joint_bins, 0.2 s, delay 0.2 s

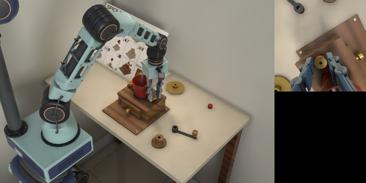R joints 42 26 36 112 -20 49 -68, 464 -91 119, 0 0 -100, -96 28 -1, 30. Torso joints 318. Base. Camera -498 -915 1240, 54 52 -66, 70 -72 0

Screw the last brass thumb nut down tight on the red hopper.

132 132 133 125 121 130 127 55 129 128 128 128
